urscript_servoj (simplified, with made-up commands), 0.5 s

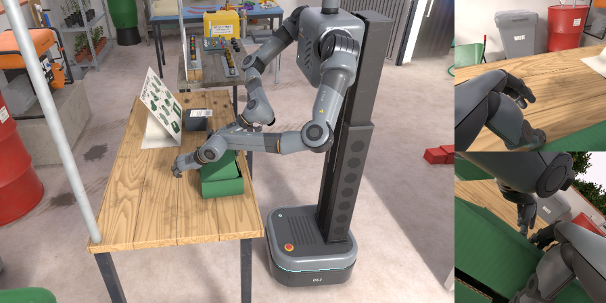R joints 51 9 -91 90 2 -82 101, 469 165 912, 18 2 -98, 98 8 18, 96, tips 17 -9 123, 29 105 124, 6 106 124, -18 105 121. L joints 16 41 -34 88 48 -33 42, 619 198 872, 4 -54 -84, -100 -8 0, 47, tips 17 -14 124, 26 -78 125, 6 -79 125, -15 -78 121. Torso joints 773. Base. Camera 495 1281 1655, -3 -83 -55, -100 6 -3
right: servoj([0.8971, 0.1645, -1.5805, 1.5624, 0.0314, -1.4297, 1.7584])
right: rq_move(0)
right: set_thumb([0.017, -0.009, 0.123])
right: set_index([0.029, 0.105, 0.124])
right: set_middle([0.006, 0.106, 0.124])
right: set_ring([-0.018, 0.105, 0.121])
left: servoj([0.2829, 0.7203, -0.5947, 1.5406, 0.8329, -0.5738, 0.7352])
left: rq_move(129)
left: set_thumb([0.017, -0.014, 0.124])
left: set_index([0.026, -0.078, 0.125])
left: set_middle([0.006, -0.079, 0.125])
left: set_ring([-0.015, -0.078, 0.121])
set_torso([0.773])
set_base([0.000, 0.000, 0.0000])

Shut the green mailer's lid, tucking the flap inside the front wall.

right: servoj([0.8812, 0.1670, -1.4862, 1.6307, 0.2821, -1.4742, 1.6359])
right: rq_move(6)
right: set_thumb([0.016, -0.006, 0.123])
right: set_index([0.029, 0.103, 0.124])
right: set_middle([0.006, 0.104, 0.125])
right: set_ring([-0.018, 0.104, 0.121])
left: servoj([0.2875, 0.7596, -0.5845, 1.5530, 0.8598, -0.5897, 0.7186])
left: rq_move(123)
left: set_thumb([0.016, -0.012, 0.124])
left: set_middle([0.006, -0.078, 0.124])
left: set_ring([-0.016, -0.079, 0.121])
set_base([0.000, 0.000, 0.0001])
